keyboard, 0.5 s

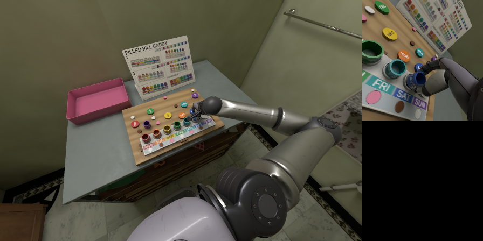R 79 510 390, 0 100 0, -23 0 97, 29, tips 13 17 104, 20 58 105, 5 59 105, -9 36 47. Base. Head -26 55. Camera 590, 0 82 57, 100 0 0

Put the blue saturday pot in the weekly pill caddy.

> a1 f10 x15
